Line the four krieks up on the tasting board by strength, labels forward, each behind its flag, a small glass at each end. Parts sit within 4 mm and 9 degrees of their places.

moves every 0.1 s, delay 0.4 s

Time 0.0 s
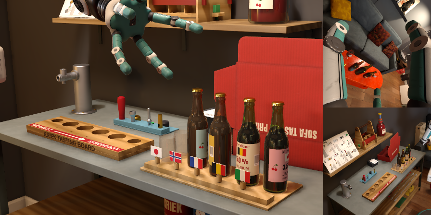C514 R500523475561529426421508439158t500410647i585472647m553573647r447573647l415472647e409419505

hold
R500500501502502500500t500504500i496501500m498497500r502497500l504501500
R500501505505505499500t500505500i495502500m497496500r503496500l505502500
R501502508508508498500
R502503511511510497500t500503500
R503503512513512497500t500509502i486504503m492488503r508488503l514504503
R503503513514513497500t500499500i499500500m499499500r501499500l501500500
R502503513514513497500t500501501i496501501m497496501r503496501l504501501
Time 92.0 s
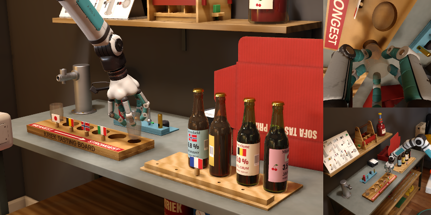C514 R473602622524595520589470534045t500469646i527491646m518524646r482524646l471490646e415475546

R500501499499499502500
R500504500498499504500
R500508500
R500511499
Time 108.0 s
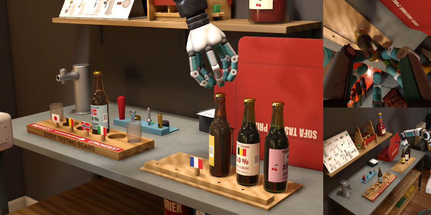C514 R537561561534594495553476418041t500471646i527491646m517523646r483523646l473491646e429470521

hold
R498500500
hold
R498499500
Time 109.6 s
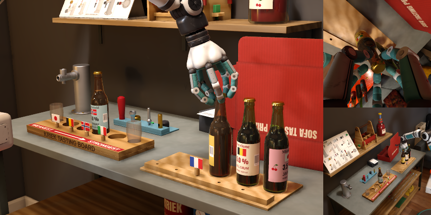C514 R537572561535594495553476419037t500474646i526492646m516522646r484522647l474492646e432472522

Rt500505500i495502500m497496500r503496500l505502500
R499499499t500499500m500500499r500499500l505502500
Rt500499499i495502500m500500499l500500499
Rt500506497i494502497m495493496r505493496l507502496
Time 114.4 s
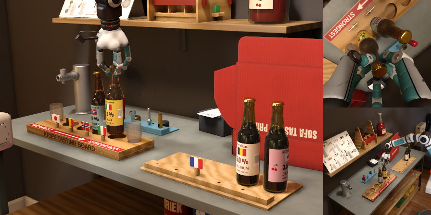C514 R458565635498596529568480570022t500481646i517494646m512516646r488515647l482494646e407466538

hold
R501497498
hold
R501497498
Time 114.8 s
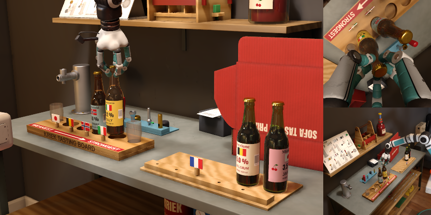C514 R458565635499596529569480570022t500481646i518494646m512516646r489515647l482494646e407466538

hold
hold
R501500500
R502504501
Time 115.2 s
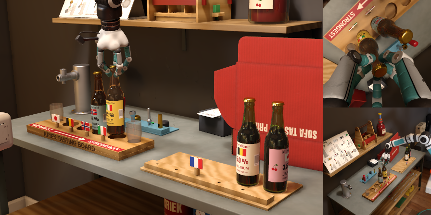C514 R458565635499596529569480570022t500481646i518494646m512516646r489515647l482494646e407466538

R502506501
R501505499i488505494m487484489l519505489
R500506498
R499507497
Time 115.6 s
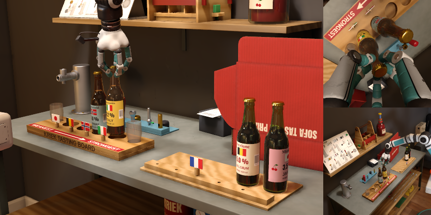C514 R458566636499596529569480570022t500481646i518494646m512516646r489515647l482494646e408466538

R499507497
R499506497
hold
R500499498
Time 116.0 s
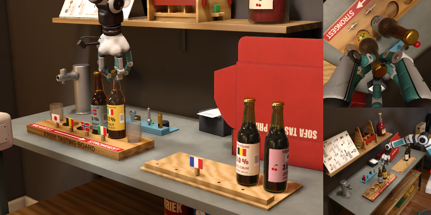C514 R459570636499596529569480570022t500481646i518494646m512516646r489515647l482494646e409468539

hold
hold
Rt500508496i494502497m493492495r506492495l510503495
Rt500499500i499500500m500499500r500499500l501500500
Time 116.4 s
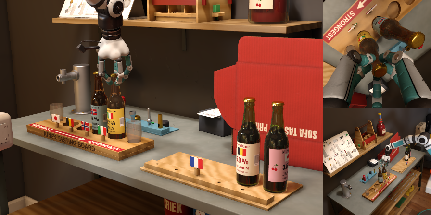C514 R458572635499596530569479570022t500481646i518494646m512516646r489515647l482494646e409468540

Ri501500500m500501500r500501500l499500500
Rm500501500r500501500
Rt500500499i501500499m500501499r500501499l499500499
Rt500499499r500501499
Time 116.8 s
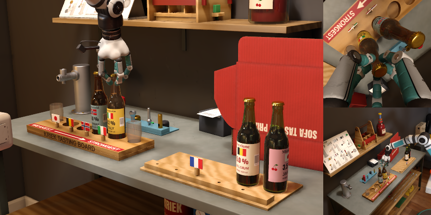C514 R458572635499596530569479570023t500481647i518494647m512516647r488516647l482494647e409468540

Rt500495500i505499500m503504500r497504500l495498500
Rt500491500i509497500m505507500r495507500l491497500
Rt500489500r495507500l491497500
Rt500494500l494498500
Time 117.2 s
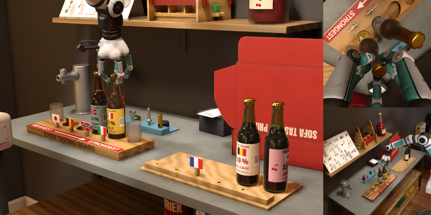C514 R458572635499596529569480570027t500479647i520493647m513518647r487517647l480493647e409468540

Rt500498500l498499500
R500497498t500501500
R500486498
R501475498t500501500i499500500m499499500r501499500l501501500
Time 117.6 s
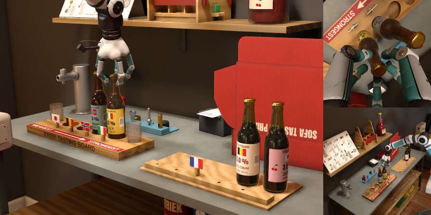C514 R458572635499596529569480570043t500469646i527491646m517523646r483523646l472491646e409468540

R503469496t500502499i497501499m498498499r502497499l503501499
R507470492t500506498i491503497m494493497r506492497l509503497
R517475482501502500500t500501500i499500500m499499500r500499500l501500500
R528483471501505500500t500504499i495502498m496495498r503495498l506502498
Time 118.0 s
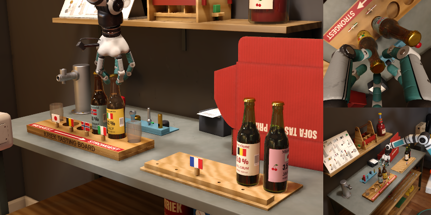C514 R459569635499596530569479570045t500469646i529491646m518524646r482525646l471490646e409468539

R535490464500508500500t500498502i504499502m503503502r497504502l496499502
R538494462500510500500
R538497461501511500500t500498501
R538498460501512500500
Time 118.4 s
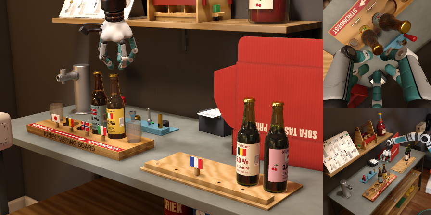C514 R464558630499595530570479568036t500473646i524492645m515521645r485520645l476492645e407464534

R539497460501512500500m500501500
R539498460501512500500
R538499460500512499500
R538499461500513499500
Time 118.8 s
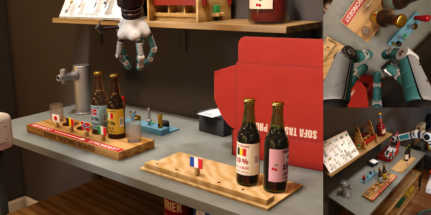C514 R482555613504595531581478555041t500471647i527491647m517523647r483523647l473491647e411462526

R538499461501513499500
R538499461501512500500
R538499461500512499500
R538499461500512499500
